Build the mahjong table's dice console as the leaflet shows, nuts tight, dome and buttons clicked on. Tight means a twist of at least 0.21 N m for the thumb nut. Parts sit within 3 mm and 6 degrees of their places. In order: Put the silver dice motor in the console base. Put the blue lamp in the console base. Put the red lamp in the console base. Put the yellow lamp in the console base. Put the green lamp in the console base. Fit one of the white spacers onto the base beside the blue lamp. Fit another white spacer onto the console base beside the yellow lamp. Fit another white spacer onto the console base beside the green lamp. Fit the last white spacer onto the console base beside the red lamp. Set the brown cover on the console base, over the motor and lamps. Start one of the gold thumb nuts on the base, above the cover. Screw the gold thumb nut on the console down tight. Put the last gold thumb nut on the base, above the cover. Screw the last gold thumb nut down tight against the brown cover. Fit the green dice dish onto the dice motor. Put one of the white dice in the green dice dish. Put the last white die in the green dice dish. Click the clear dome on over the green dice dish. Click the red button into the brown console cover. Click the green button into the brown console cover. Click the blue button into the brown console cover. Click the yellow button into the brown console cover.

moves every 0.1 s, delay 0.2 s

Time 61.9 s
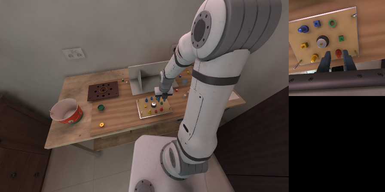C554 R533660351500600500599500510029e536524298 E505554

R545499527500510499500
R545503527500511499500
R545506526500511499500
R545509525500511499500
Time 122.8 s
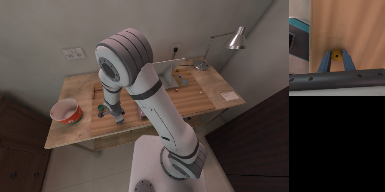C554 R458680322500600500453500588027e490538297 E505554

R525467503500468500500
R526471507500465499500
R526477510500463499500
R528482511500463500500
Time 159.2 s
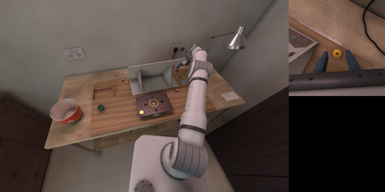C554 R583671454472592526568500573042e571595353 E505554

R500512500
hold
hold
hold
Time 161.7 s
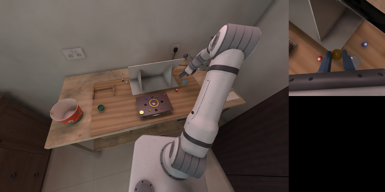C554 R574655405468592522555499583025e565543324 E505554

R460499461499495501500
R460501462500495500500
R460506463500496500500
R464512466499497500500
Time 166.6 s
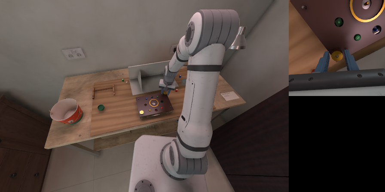C554 R541669372500600500403500525033e541534318 E505554

hold
R501500499500514500500
R501500499500537500500
R501500500500553500500
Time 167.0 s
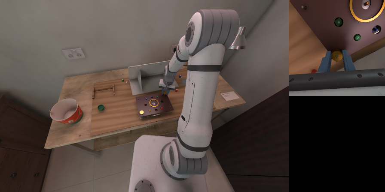C554 R541669372500600500403500525026e541534318 E505554

R501500500500559500500
R501500500500560500500
R502500499500560500500
R502500499500560500500
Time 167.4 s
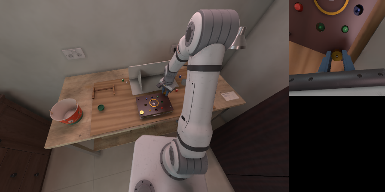C554 R541669372500600500433500574025e541534318 E505554

R502500499500560500500
R502500498500560500500
R502500498500560500500
R502500498500560500500
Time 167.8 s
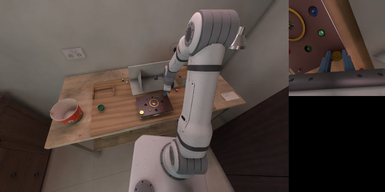C554 R541669372500600500526500596025e541534317 E505554

R502500498500559500500
R501500497499559500500
R501500497499560500500
R501500497500560500500
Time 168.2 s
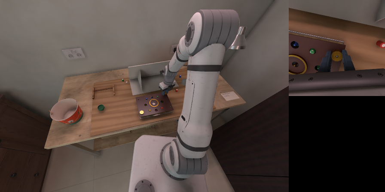C554 R541669372500600500592500540025e541534317 E505554

R500500497500560500500
R500501497499560501500
R500501497499560501500
R499501497500560500500
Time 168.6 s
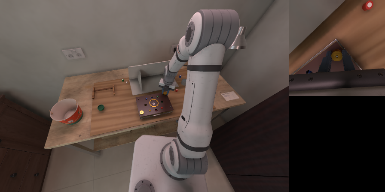C554 R541669372501600501589500454025e540534317 E505554

R499501498500559500500
R499501498500559501500
R499501498500560501500
R499501499500560501500
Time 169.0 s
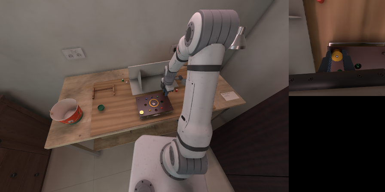C554 R541669372501600500520500402025e540534318 E505554

R499501499500560501500
R499501499500560501500
R499501499500559500500
R500501500500546500500
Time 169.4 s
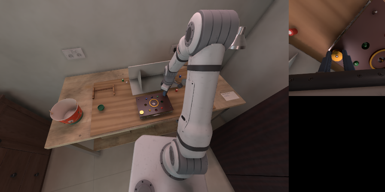C554 R541670372500600500436500423025e541535318 E505554

R500501500500523500500
hold
hold
R500501500500500500510
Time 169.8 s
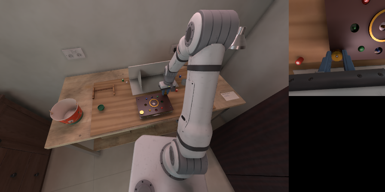C554 R541670372500600500403500476025e541535318 E505554

hold
hold
hold
R500499500501496500500
R500499500501476500500
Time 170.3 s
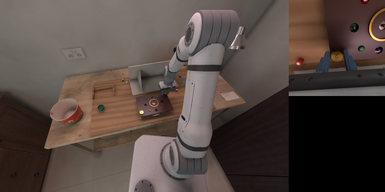C554 R541670371500600499403500476035e541535318 E505554

R500500500500454500500
R500500500499443500500
R500500500500441500500
R500500500500441500500
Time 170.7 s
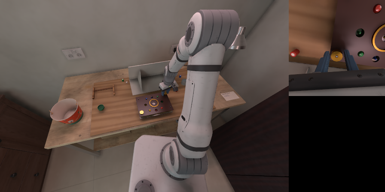C554 R541670372500600500417500444035e541535318 E505554

R500500500500441500500
R500500501500441500500
R500500501500441500500
R500500500500441500500
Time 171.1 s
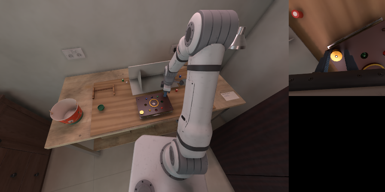C554 R541670372500600500491500400035e541535318 E505554

R500500500500441500500
R500500500500441500500
R500500500500441500500
R500500500500441500500
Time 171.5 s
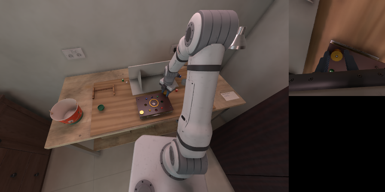C554 R541670372500600500572500431035e541535318 E505554

R500499500500441500500
R500499500500441499500
R500500500500441499500
R500500500500441500500
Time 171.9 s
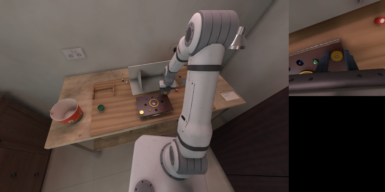C554 R541670372500600500599500512035e541535318 E505554

R500500500500441500500
R500500500500441500500
R500500499500441500500
R500500500500441500500
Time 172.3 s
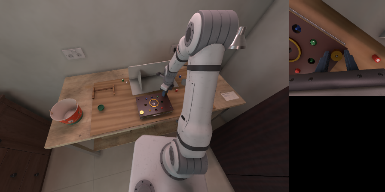C554 R541670372500600500553500585035e541535318 E505554

R500499500500441500500
R500500500500441500500
R500500500500441500500
R500500500500441500500
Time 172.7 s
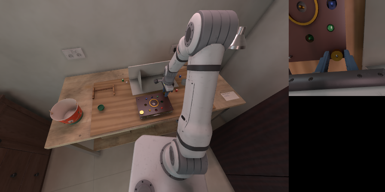C554 R541670372500600500478500598035e541535318 E505554

R500499500500445500500
R500499500500465500500
hold
hold
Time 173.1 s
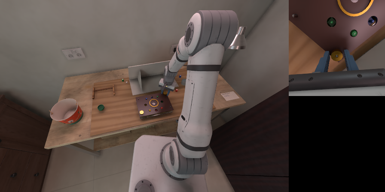C554 R541670372500600500407500536035e541535318 E505554

R500500499500500500500
hold
R500500500500500500465
hold
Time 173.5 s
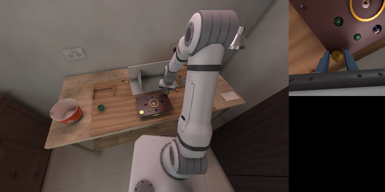C554 R541670372500600500403500525035e541535318 E505554

hold
hold
hold
hold
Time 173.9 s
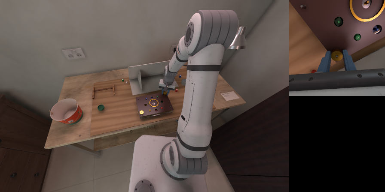C554 R541670372500600499403500525027e541535318 E505554

R500500500500504500500
R500500500500525500500
R500500500501547500500
R500500500501557500500
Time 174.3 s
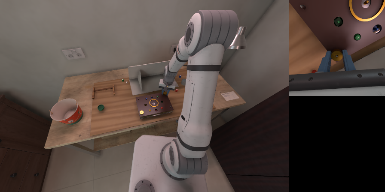C554 R541670372500600499403500526027e541535318 E505554

R500500500500559500500
R500500500500559500500
R500500500500559500500
R500500500500559500500
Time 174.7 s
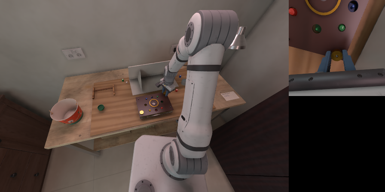C554 R541670372500600500452500587027e541535318 E505554

R500500500500559500500
R500500500500559500500
R500500500500559500500
R500500500501559500500
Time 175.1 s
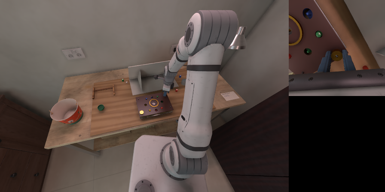C554 R541670372500600500537500593027e540535318 E505554

R500500500501559500500
R500500500500559500500
R500500500500559500500
R500500500500559500500
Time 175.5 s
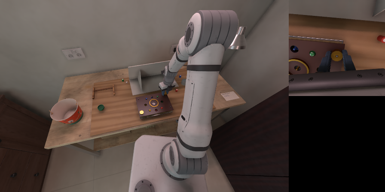C554 R541670372500600500592500540027e540535318 E505554

R500500500500559500500
R500500500500560500500
R500500500500560500500
R500500500501559500500
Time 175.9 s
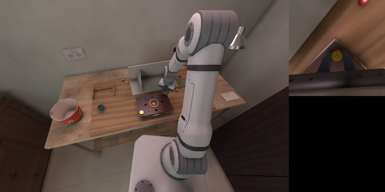C554 R541670372500600500583500444027e540535318 E505554

R500500500501559500500
R500500500500559500500
R500500500500559500500
R500500500500559500500
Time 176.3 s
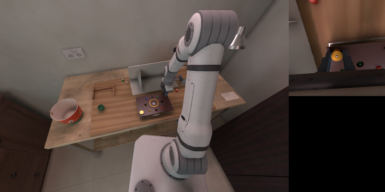C554 R541670372500600500509500400027e541535318 E505554

R500500500500559500500
R500500500500559500500
R500500500500555500500
R500500500500535500500
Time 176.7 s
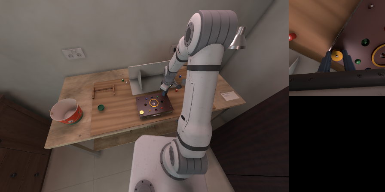C554 R541670372500600500428500431027e541535318 E505554

hold
hold
hold
R500500500500500500510
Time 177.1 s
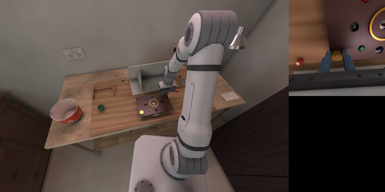C554 R541670372500600499403500477027e541535318 E505554

R500500500500500500508
hold
hold
R500500500500487500500
R500500500500463500500
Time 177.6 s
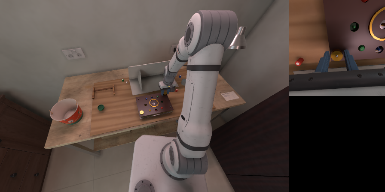C554 R541670372500600499403500477035e541535318 E505554

R500500499500447500500
R500499499500442500500
R500499500500441500500
R500500500500441500500
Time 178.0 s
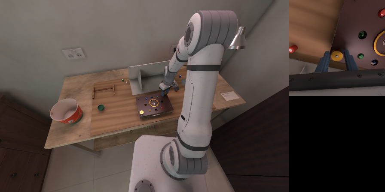C554 R541670372500600499424500435035e541535318 E505554

R500500500500441500500
R500499500500441500500
R500499500500441500500
R500500500500441500500
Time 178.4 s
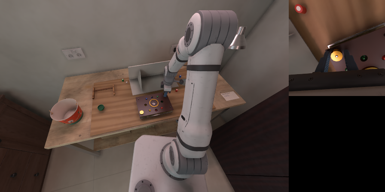C554 R541670372500600500502500400035e540535318 E505554

R500500500500441500500
R500500499500441500500
R500500499500441500500
R500500500499441500500
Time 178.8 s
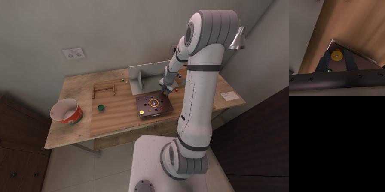C554 R541670372500600500579500439035e540535318 E505554

R500500500499441500500
R500499500500441500500
R500499500501441500500
R500500500501440500500
